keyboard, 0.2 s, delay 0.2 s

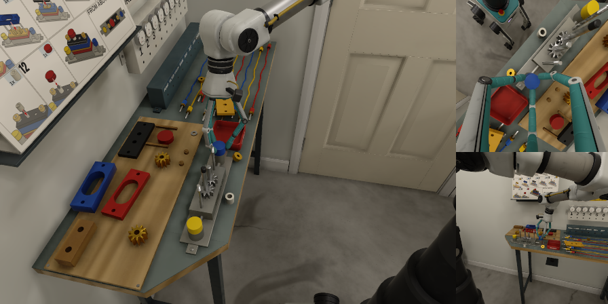R -42 600 605, -6 97 -24, -100 -6 1, 30, tips 0 -21 198, 20 10 199, -17 11 198. Base. Camera 663, -2 72 69, 100 3 0

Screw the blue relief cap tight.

> a4 r6 q2 j1 z5 thumb 0 -1 1 index 3 2 0 middle -3 1 0
